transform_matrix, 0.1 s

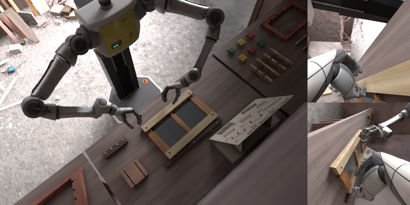R 499 -231 121, 77 -7 -63, 9 100 0, 29, tips 15 28 134, 25 73 135, 6 74 135, -11 74 131. L 493 41 73, 35 -63 -69, 88 47 2, 37, tips 14 -23 134, 25 -76 136, 6 -77 135, -11 -77 131. Base. Camera 1029 -380 1388, -40 23 -89, 62 78 -8
right matrix: -0.628 0.090 0.773 0.499 0.057 0.996 -0.069 -0.231 -0.776 0.001 -0.630 0.121; gripper: 0.029; thumb: 0.015 0.028 0.134; index: 0.025 0.073 0.135; middle: 0.006 0.074 0.135; ring: -0.011 0.074 0.131
left matrix: -0.314 0.882 0.351 0.493 0.615 0.471 -0.632 0.041 -0.723 0.017 -0.691 0.073; gripper: 0.037; thumb: 0.014 -0.023 0.134; index: 0.025 -0.076 0.136; middle: 0.006 -0.077 0.135; ring: -0.011 -0.077 0.131
base: 0.000 0.000 0.000

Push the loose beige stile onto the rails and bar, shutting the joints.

right matrix: -0.635 0.081 0.768 0.465 0.049 0.997 -0.065 -0.196 -0.771 -0.003 -0.637 0.092; thumb: 0.014 0.028 0.134
left matrix: -0.409 0.792 0.453 0.485 0.550 0.610 -0.571 0.061 -0.728 0.016 -0.685 0.072; gripper: 0.032; thumb: 0.014 -0.026 0.134; index: 0.025 -0.074 0.136; middle: 0.006 -0.073 0.135; ring: -0.011 -0.075 0.131
